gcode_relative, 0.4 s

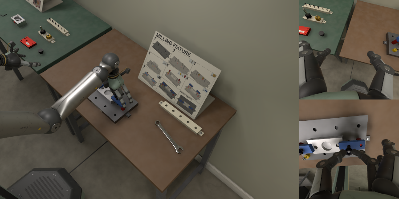R 651 -177 114, 0 -1 -100, 1 -100 1, 13, tips 0 -17 145, 23 85 141, 0 14 147, -23 84 142. L 453 287 174, 75 14 -64, 20 -98 1, 97, tips 0 58 145, 23 -99 133, 0 -56 147, -23 -102 129. Base. Camera 198 -859 1158, 42 41 -81, 70 -71 0

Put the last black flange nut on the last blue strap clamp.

T1 G91 G1 X0.1 Y-1.0 Z-4.3 A0.0 B0.0 C0.0 S0.0
